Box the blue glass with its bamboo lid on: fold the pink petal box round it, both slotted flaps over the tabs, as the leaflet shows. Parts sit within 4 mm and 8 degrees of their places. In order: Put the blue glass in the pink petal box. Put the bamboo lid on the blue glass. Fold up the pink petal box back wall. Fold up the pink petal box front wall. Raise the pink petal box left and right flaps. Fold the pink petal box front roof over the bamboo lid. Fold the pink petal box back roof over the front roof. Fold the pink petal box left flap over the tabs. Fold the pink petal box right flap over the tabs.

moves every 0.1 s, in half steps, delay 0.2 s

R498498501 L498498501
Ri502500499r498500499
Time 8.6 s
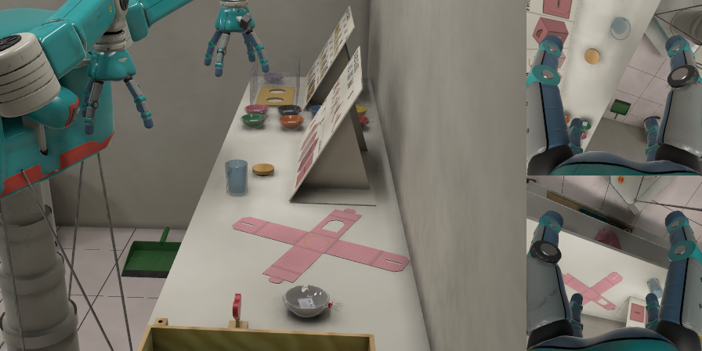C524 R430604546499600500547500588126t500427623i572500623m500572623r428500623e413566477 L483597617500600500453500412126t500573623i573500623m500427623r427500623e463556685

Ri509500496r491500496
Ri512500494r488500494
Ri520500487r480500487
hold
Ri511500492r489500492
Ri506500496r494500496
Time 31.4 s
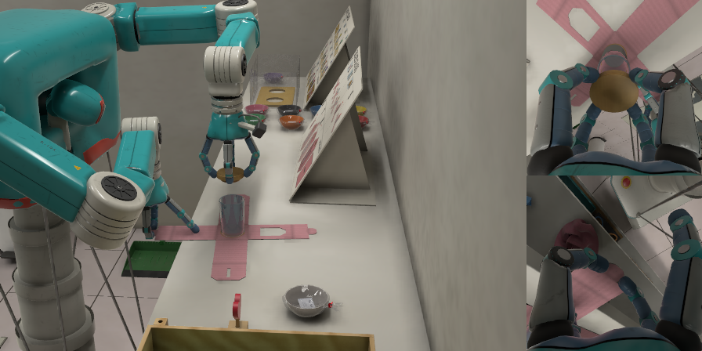C524 R440670556502600500500500600020t500483612i575500622m500516612r412500615e437621484 L482636556501600500500500400048t500531623i531500623m500469623r469500623e484576627

L500518500
L500538500
L500542500
L501536502
L498528501
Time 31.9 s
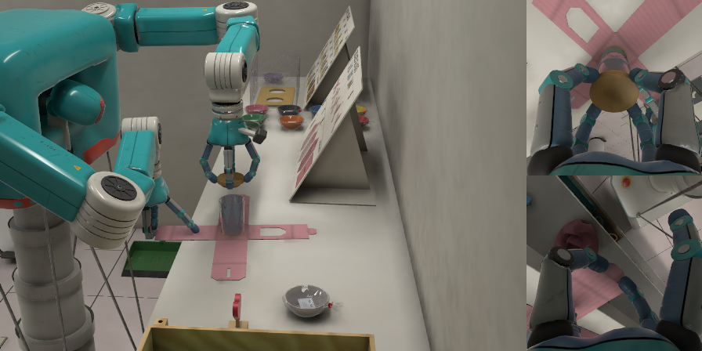C524 R440670556502600500500500600020t500483612i575500622m500516612r412500615e437621484 L482640556500600500500500400048t500531623i531500623m500469623r469500623e484578627

L498520501
L498516501
L500514500
L500508500
hold
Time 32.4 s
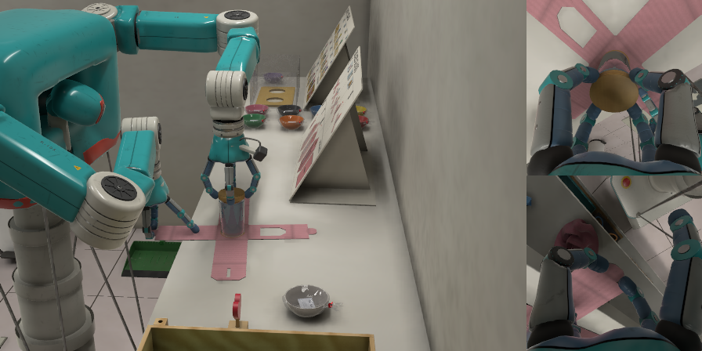C524 R440670556502600500500500600020t500483612i575500622m500516612r412500615e437621484 L482648556500600500500500400048t500531623i531500623m500469623r469500623e484582627

hold
Lt500496499i496500499m500507498r504500499
Lt500506502i506500502m500496502r494500502
Lt500524504i533500503m500477504r467500503
Lt500535502i553500493m500463502r446500493
Lt500533498i550500487m500468499r450500487
Lm500478496
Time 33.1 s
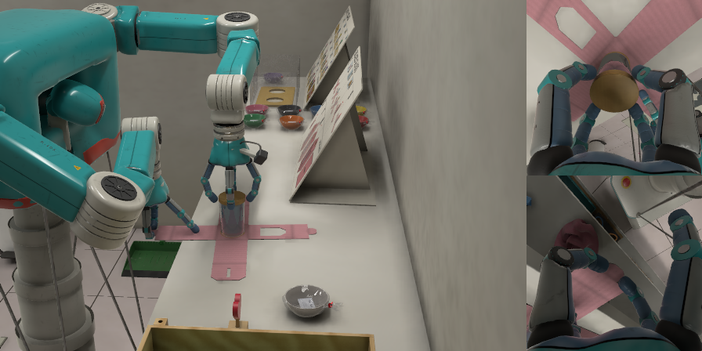C524 R440670556502600500500500600020t500483612i575500622m500516612r412500615e437621484 L482650556500600500500500400076t500546627i550500627m500456627r450500627e484583627

Lt500507498i515500491
Lt500503499i509500493m500495498r491500493
Li507500494r493500495
L498482501t500492500i505500496m500508500r494500495
L498456501t500488500m500512500
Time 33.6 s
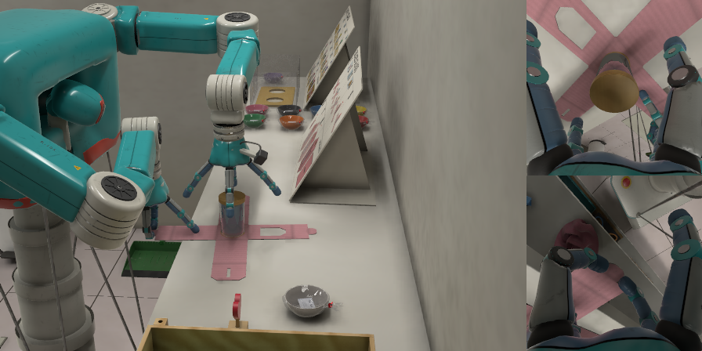C524 R440670556502600500500500600020t500483612i575500622m500516612r412500615e437621484 L482650556501600500500500400126t500572624i591500612m500428624r410500613e484583627

L499440518500502500500t500489499m500511499
L497442551500508500500t500492499m500510499
L496460582500512500500t500494500m500511500
L496486602501516502500t500495500m500512500r497500497
L497512609500518503500t500495500m500512500
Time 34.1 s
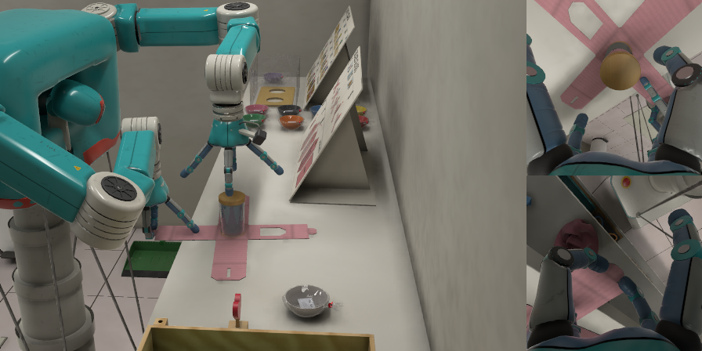C524 R440670556502600500500500600020t500483612i575500622m500516612r412500615e437621484 L482639561501600500497500400104t500559623i597500608m500442623r407500611e484577632

L497536606497520502500t500494500m500512497
L497558589490518503500t500492500m500512493
L498580565485514504500t500492500m500512490
L499582544485512504500t500492499m500512491
L498568530487510503500t500492496m500511494
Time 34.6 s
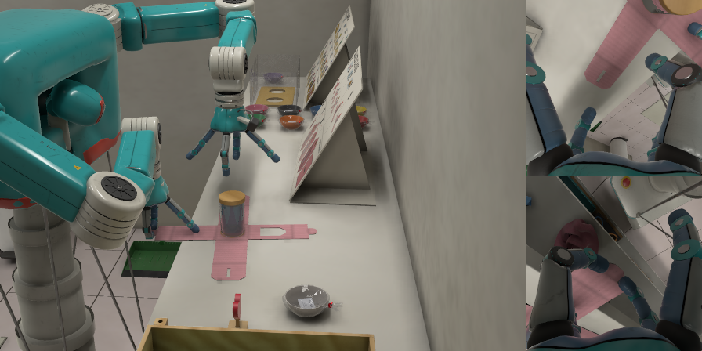C524 R440670556502600500500500600020t500483612i575500622m500516612r412500615e437621484 L481647590499600495480495402072t500548623i597500608m500462619r407500612e479582665

L498544517491506502500t500490493m500504498
Lt500488490m500504499
L500502500t500488492m500503500
Lt500491495
Lt500494498m500502500
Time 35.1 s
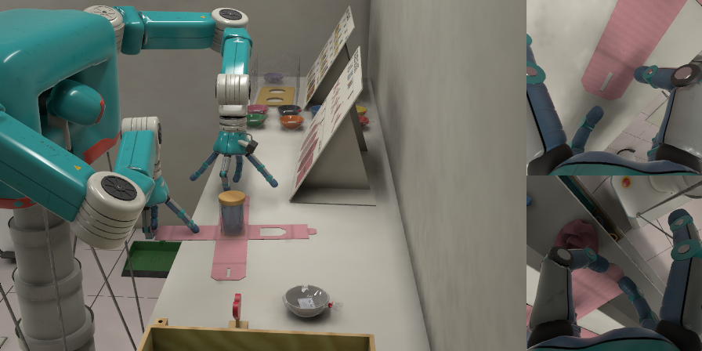C524 R440670556502600500500500600020t500483612i575500622m500516612r412500615e437621484 L480660595496599487474487404047t500534616i596500608m500473611r407500612e476588671

Lt500504502i499500501m500505497r497500497
Lt500498499i496500504m500515492r499500499
Lt500498499i499500500m500499500r496500497
Lt500496499i501500499m500495503r497500497
hold
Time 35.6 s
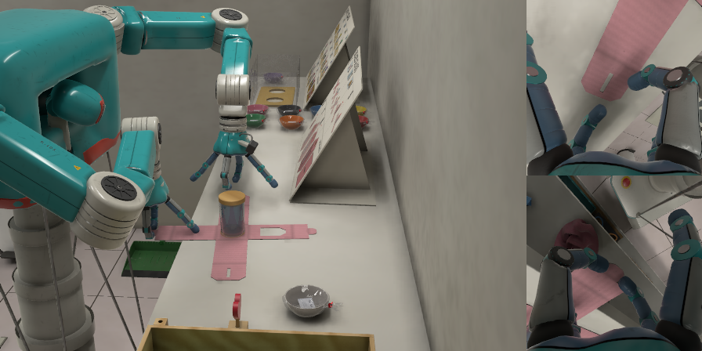C524 R440670556502600500500500600020t500483612i575500622m500516612r412500615e437621484 L480661595496599487474487404033t500527612i595500609m500481608r408500612e476588671

Lr497500497
Lr498500498
Lr496500496
L493510495497500500500
L489524489494500502500
